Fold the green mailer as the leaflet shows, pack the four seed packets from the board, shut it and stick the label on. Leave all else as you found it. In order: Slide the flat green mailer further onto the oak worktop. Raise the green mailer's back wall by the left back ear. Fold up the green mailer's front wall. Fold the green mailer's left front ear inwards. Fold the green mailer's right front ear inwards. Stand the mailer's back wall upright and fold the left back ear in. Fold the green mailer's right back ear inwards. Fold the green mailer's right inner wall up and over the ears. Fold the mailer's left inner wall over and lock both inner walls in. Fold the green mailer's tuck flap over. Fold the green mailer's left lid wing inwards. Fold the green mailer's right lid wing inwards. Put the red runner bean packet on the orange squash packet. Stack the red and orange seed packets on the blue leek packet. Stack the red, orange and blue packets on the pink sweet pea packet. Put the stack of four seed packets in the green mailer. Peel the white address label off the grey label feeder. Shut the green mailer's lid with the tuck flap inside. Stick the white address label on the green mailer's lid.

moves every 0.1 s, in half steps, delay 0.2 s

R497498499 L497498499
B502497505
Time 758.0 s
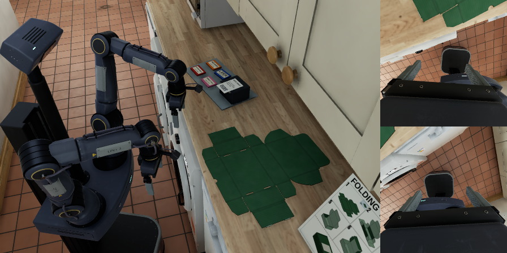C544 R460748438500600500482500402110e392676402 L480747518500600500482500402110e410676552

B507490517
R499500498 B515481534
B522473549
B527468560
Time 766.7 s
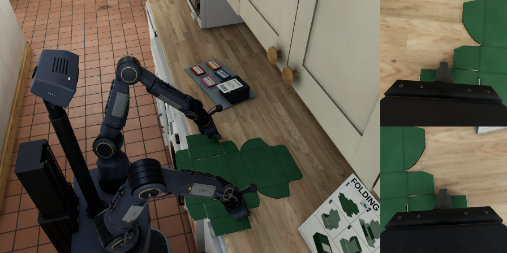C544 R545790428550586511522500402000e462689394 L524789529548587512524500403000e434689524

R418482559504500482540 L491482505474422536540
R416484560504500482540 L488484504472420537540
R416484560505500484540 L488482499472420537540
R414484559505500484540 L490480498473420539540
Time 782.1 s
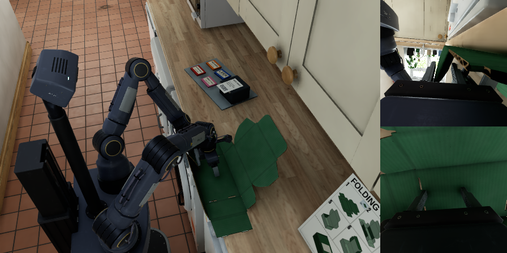C544 R515791486518598504522500402084e471697423 L494781480523517404597500523030e439705549

hold
hold
hold
hold
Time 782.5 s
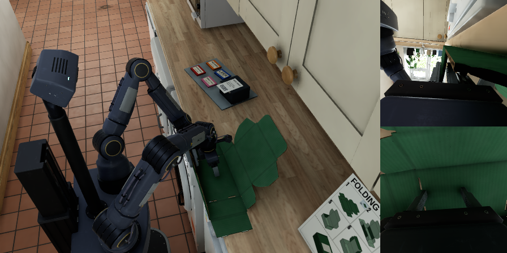C544 R515791486518598504522500402084e471697423 L495781480523518404597500524011e439706549

hold
hold
R495484496
R495456491502502504472
R495438464511512517500
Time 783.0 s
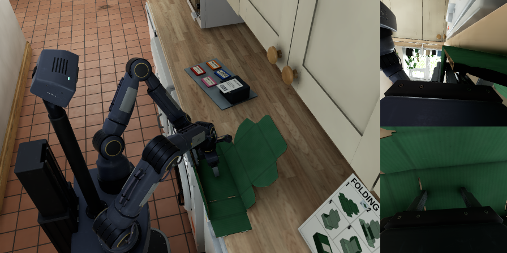C544 R515791486517598504522500402084e471697423 L495781480524518405597500524010e439706549

R493440431520524530500
R496444412525532539500
R494446411527536542500
R486454414527536547500
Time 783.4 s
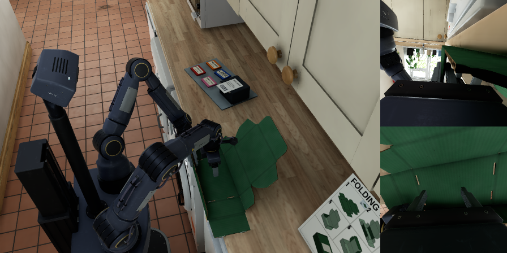C544 R514780477505599512510511401077e470693412 L494781480523518404597500523010e439706549

R479466418528538549500
R472476417532542551500
R467484420533542553500
R464486424533542553500
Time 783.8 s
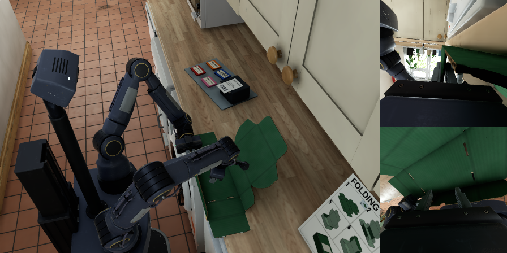C544 R512771459479592533477528407056e468692394 L494781480523518404597500523010e439706549

R466486427533542553500
R467486425533544553500
R468490426533544553500
R461504430533544553500
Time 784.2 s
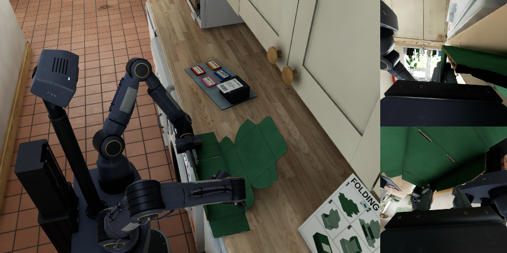C544 R505768443463569563438532428056e464692379 L494781480523518404597500523010e439706549

R457516437533542550500
R453524437534542552500
R458528443532540551500
R473548474521528536500
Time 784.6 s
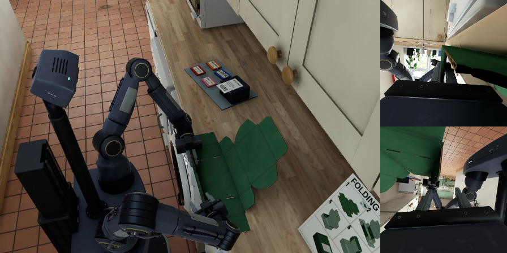C544 R497770429467536587410517459056e460694371 L494781480523518404597500523010e439706549

R491566505512514519500
R521548523503504505500
R543520522
R553500524
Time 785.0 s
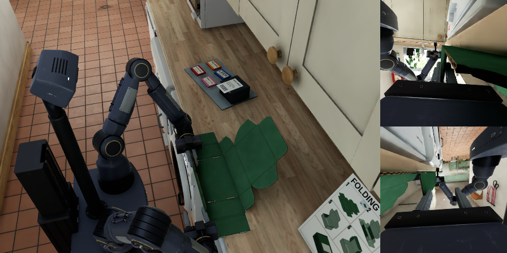C544 R494780425477517596403500477056e467701364 L494781480523518404597500523010e439706549

R552498529
R545498537500500500500
R533498546
R512500553
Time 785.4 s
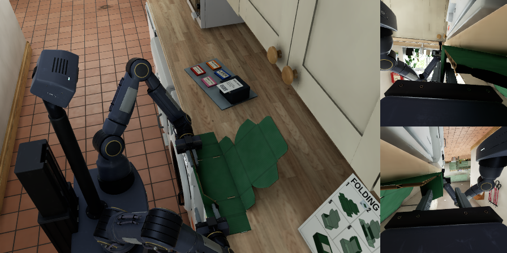C544 R504781431477518596403500477055e474705366 L495781480524518404597500524010e439706549

R491500557
R479498568
R476498574500500500484
R479498559
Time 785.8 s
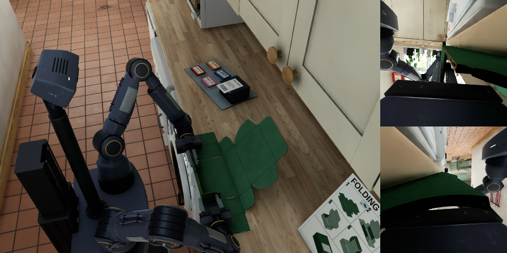C544 R506781442477517596403500477056e478707369 L494781480523518404597500523010e439706549

R483498536500500500468
R485498524
R486500521499500498460
R489500513499500498463
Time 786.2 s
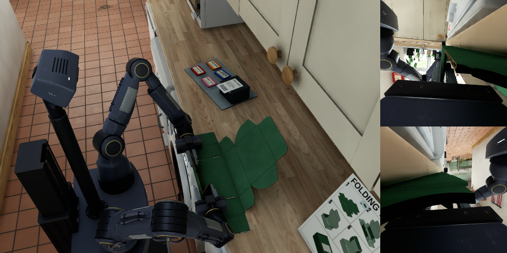C544 R503781453477517596403499477044e479706373 L494781480523518404597500523010e439706549

R493498504
R496498500
hold
hold
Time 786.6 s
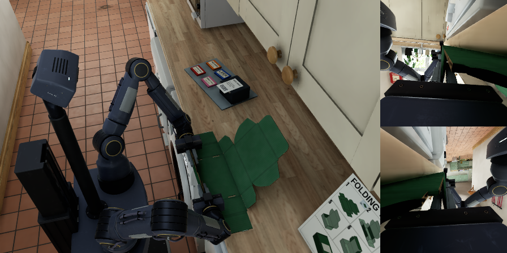C544 R501781455478518596403500478010e479705373 L495781481525518405597500525010e439705549

hold
hold
L495498496500504500514
L495498496500504500512
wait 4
L497500504500502500523
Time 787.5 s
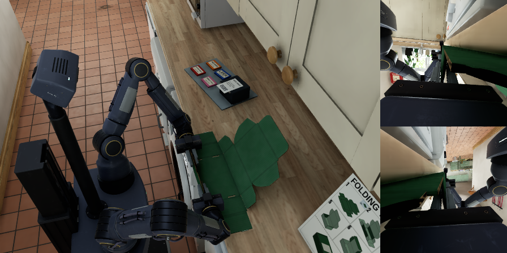C544 R501781455478518596403500478010e479705373 L494781480524518405597500525020e439705549

L499500514
L498500526500500500534
L497498538
L495498546
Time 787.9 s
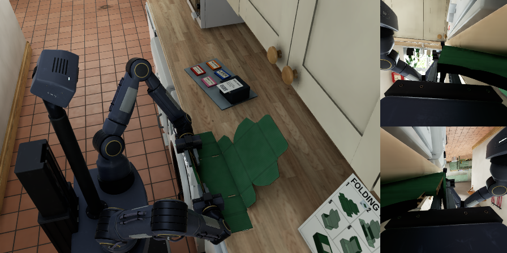C544 R501781455477518596403500477010e479705373 L494781481523518404597500523022e439706549

L491500552
L487500566
L481498585
L501500592515500503522
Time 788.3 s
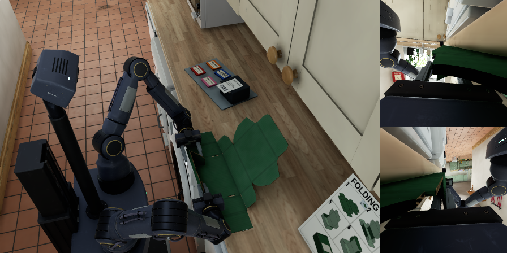C544 R501781455477518596403500477010e479705373 L494781491523518404597500524056e436706551

L545502580541498510500
L579500569560496516500
L595498572569494515500
L595498565554494512500
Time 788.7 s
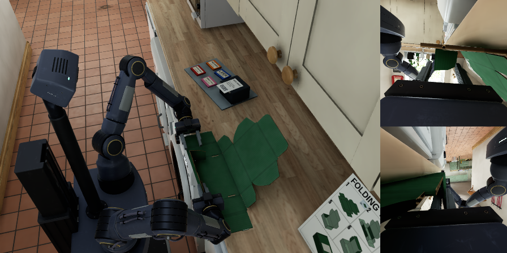C544 R501781455477518596403500477010e479705373 L495781508523530407597501524056e433704551

L601500555531496506500
L605506544
L605506540502500499500
L608504533
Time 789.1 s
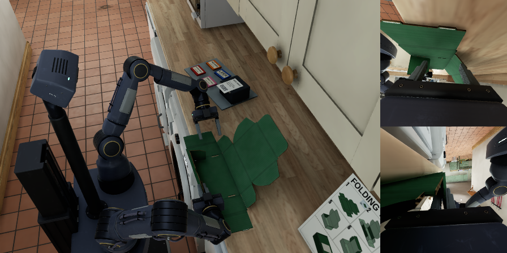C544 R501781455477518596403500477010e479705373 L516781522521563426596500527078e440702544

L608502524502500499500
L599502500495496498500
L578502459483488493500
L531500443480484492500
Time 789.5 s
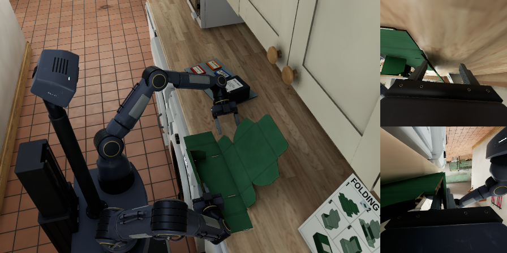C544 R501781455477518596403500477010e479705373 L538782530520565426596500527078e457718545

L476498454
L438496472495496496500
L426496476496498497500
L426498471495496498500
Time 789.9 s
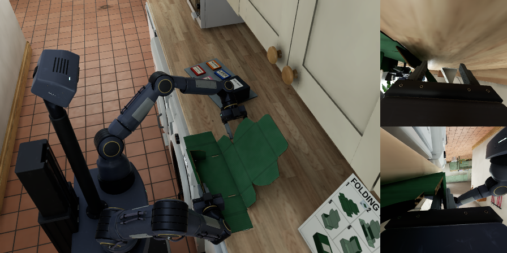C544 R501781455477518596403500477010e479705373 L545783522528557422594501534078e460720545

L430500462492494497500
L450496452482490491500
L479490439470484486500
L504488435465486485500
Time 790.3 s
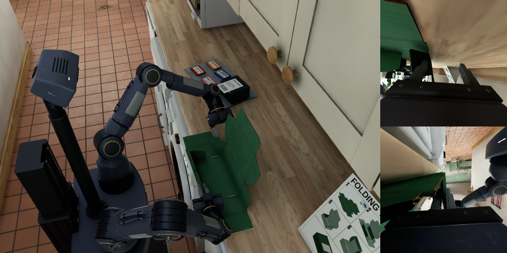C544 R501781455477518596403500476010e479705373 L531782516531553421593500537078e448709546

R498500501500502500500 L515490442468496487500
L519492449474504489500
L518492452476506488500
R497498499 L512494458479508491483
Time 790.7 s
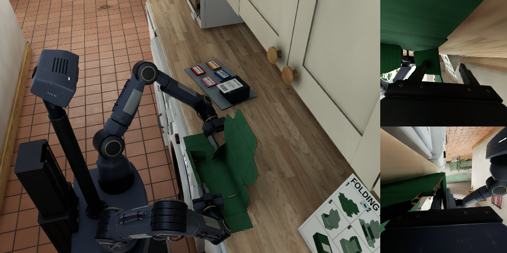C544 R501781455477518596403500477010e479705373 L530781504542531415590500544078e446711550

L502496465486512494500
L495494469488516495465
L490494473491518496500
L490496473492518497466
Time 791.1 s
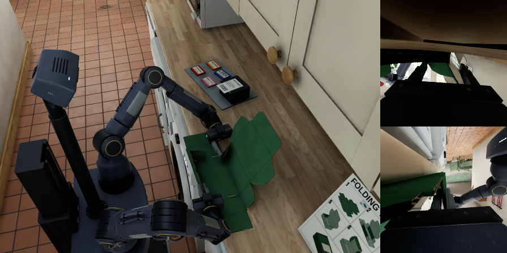C544 R501781455478518596403500477010e479705373 L533780495538516409592500538073e452719552

L490496473492518497500
L487498480492514497470
L486498487
L490498494
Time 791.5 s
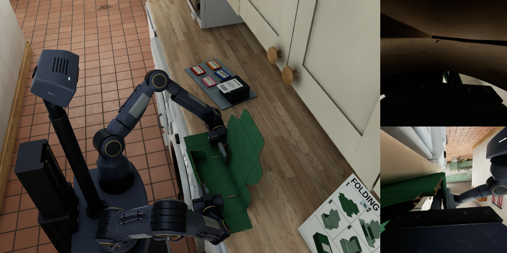C544 R501781455478518596403500478010e479705373 L531779490526509404597500526025e456724552

hold
L499498498501502497500
L499496498501508497500
L497498499500512500500
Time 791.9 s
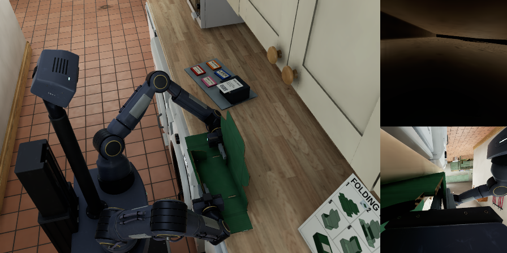C544 R501781455479518596402500478010e479705373 L529779488522507403597501522011e457724552

L495498498500516500500
L496498497501514497500
hold
L496500497500504500500
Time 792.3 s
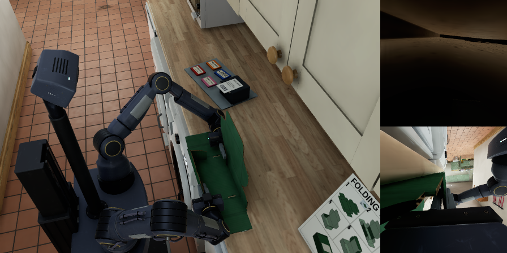C544 R501781455479518596402500479010e479705373 L529779488515507401599501515010e459726551

hold
hold
R496498502500496500515 L497498499
R496498502500496500512
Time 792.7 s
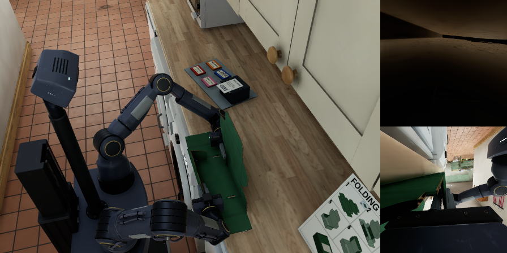C544 R501781455479518596402500479010e479705373 L529779488512507401599501512010e460727551

hold
hold
hold
hold
R502500495500500500524
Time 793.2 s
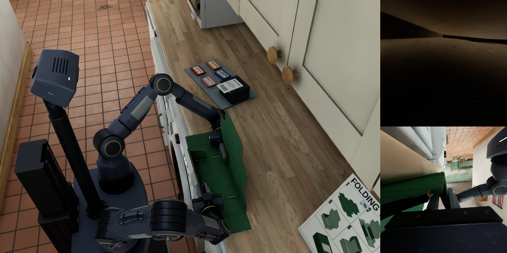C544 R500781455478518596403500478022e479705373 L529779488512507401599500512010e460727551

R506500486
R511500474500500500534
R513498464
R515498456
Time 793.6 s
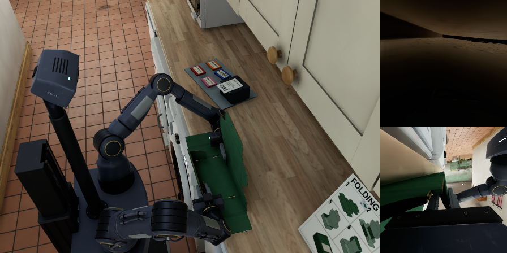C544 R501781454478517596403500477022e479705373 L529779488512507401599500512010e460727551

R517498450
R518500436
R520500415
R519500420492492481460
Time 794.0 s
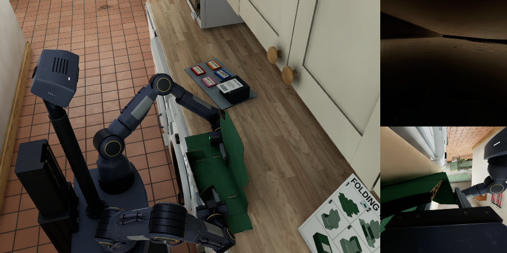C544 R505781446478518596403500477056e478706370 L529779488512507401599501512011e460727551

R515498451476478450460
R514496479463470425460
R516496487458466416500 L498498501
R518496483458466411460
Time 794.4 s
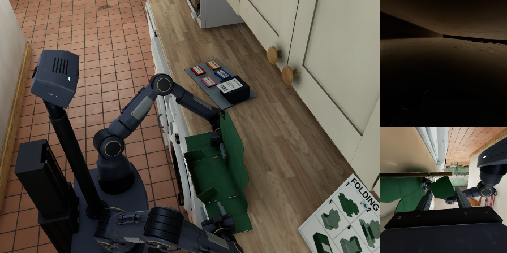C544 R509781431475528593405513471056e474704368 L529779488511507401599501511010e460727551

R522494482459466413471
R533496485458468416500
R549498490458468416500
R565500495457466414500
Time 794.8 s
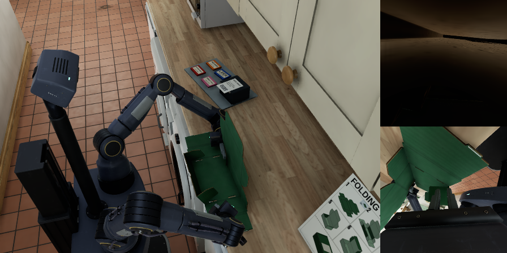C544 R513781427485567573437551441016e461693372 L529779488511507401599500511010e460727550

R575498497458468416500
R580498498460468419500
R582496502462470420500
R586500509472476438500
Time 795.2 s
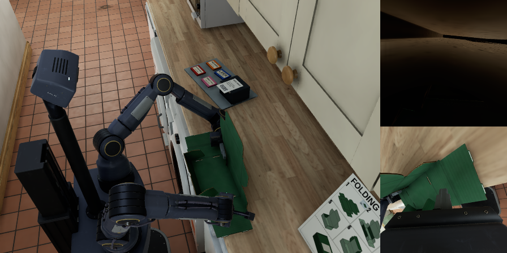C544 R526781426518585549489552415000e453689375 L529779488511507401599501512010e460727550

R593508518485488467500
R575512535
R530508557
R481500553
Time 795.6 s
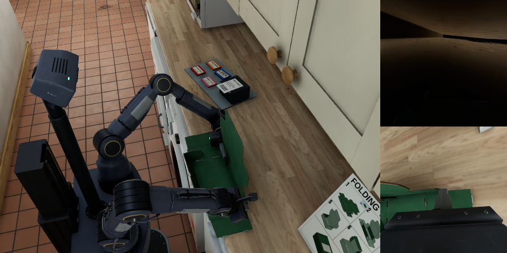C544 R545781428547580538522531408000e459690378 L529779488512507401599500512010e460727550

R448498530
R432502513
R431504516
R436504525
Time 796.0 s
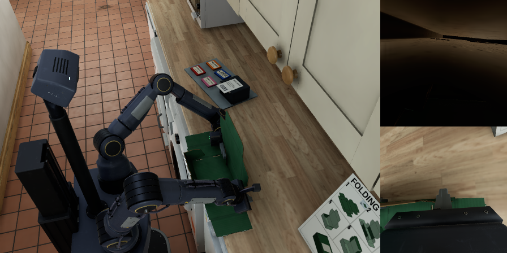C544 R545782437547580538522531407000e461690384 L529779489512507401599501512010e460727551

R444502534
R456500546
R470500559
R489500565
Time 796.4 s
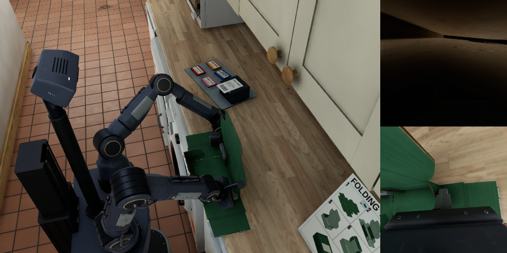C544 R532782442547579538522531408000e454686386 L529779488511507401599500511010e460727550

R511500564
R519500549
R510498524
hold
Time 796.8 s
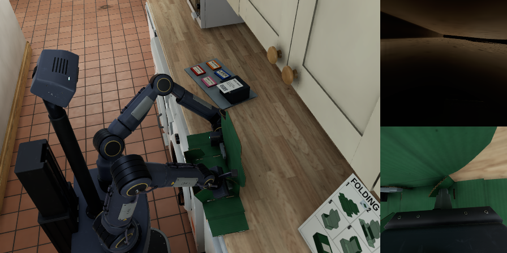C544 R530782455547580538522531407000e455685396 L529779488511507401599501511010e460727550

hold
hold
hold
hold
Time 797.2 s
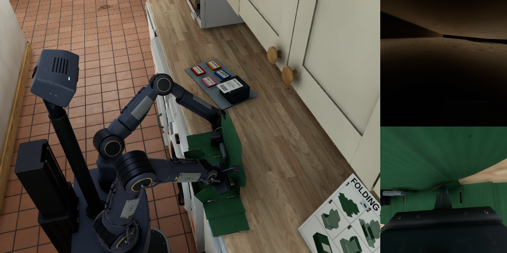C544 R531782458547580538522531407000e456685398 L529779488512507401599500512010e460727551

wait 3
R482496496
R452490491
R430488487
R422490485
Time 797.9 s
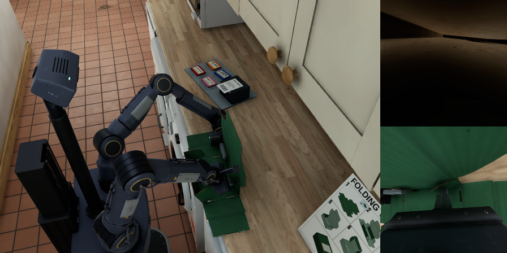C544 R529782457547580538522531407000e455685398 L529779488512507401599501512010e460727551

R422494480
R425498478
R436504468
R459510456
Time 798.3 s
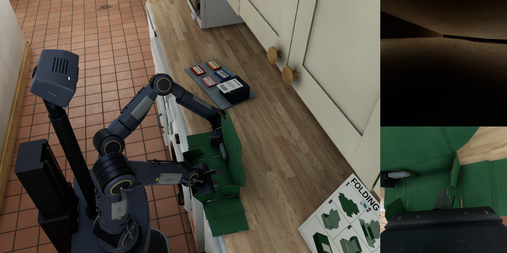C544 R514779454548579538522531408000e443682393 L529779488511507401599500511010e460727550

R493500452
R514492450
R524484460
R530474480
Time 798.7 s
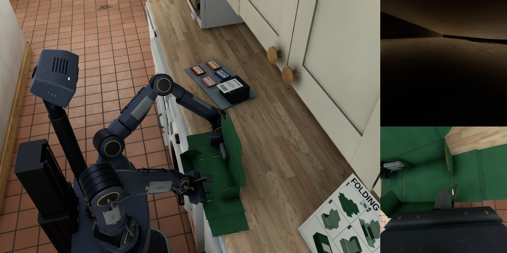C544 R508780445547580538522531408000e436682385 L529779488511507401599501511010e460727550

R533456489
R532436488
R523438488
R510466493
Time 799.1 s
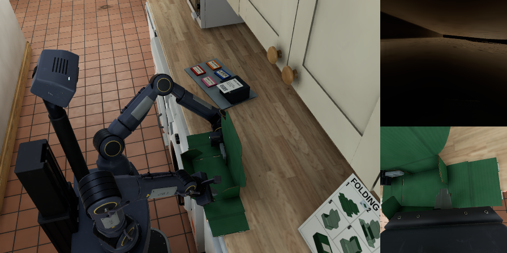C544 R515773441547580538522531408000e436683380 L529779488511507401599501511010e460727550

hold
hold
R497500499
hold
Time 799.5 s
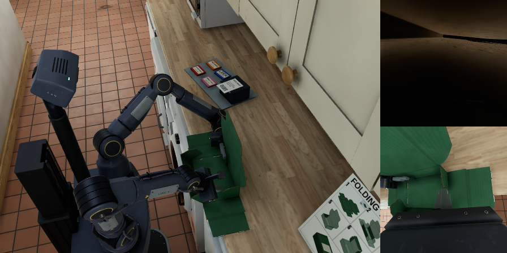C544 R517767440547580538522531408000e433684376 L529779488511507401599501511010e460727550

hold
R496500500
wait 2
R498498501
hold
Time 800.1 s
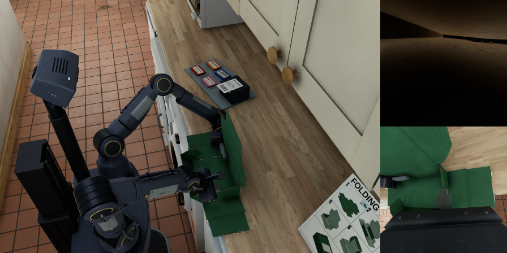C544 R517767440547580538522531408000e433684376 L529779488511507401599501511010e460727550

R496500497502504504540
R491506482509518520540 L502498499499500507500
R482510466517534541540 L504498500499500514500
R478514458523544551540 L507500501498500517500
R476514458525546552540 L505500502498500517500
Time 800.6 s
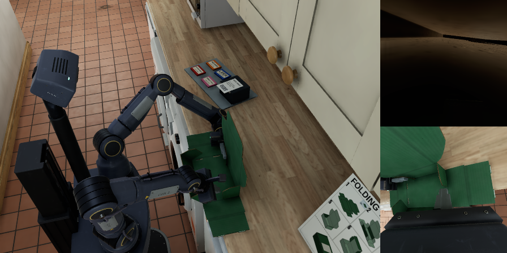C544 R516768438542583537511536407000e433684376 L529779488511506401599504511010e460727550

R475512461525546552540 L503500501
R478512462524546555540 L500498500500500504500
R478512462524544553540
R478510462524544553540
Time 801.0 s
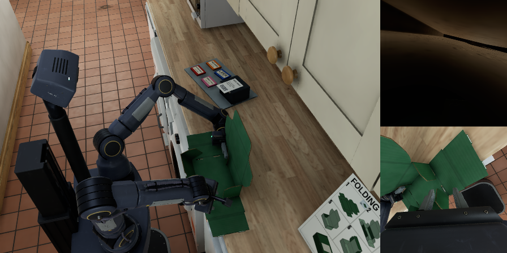C544 R511771429522588542464547420052e434684376 L531779488510506401598514511010e462729550

R476510463524544553534
R478514462524544553500 L497500499
R474524455524544553500
R470532448524546553500
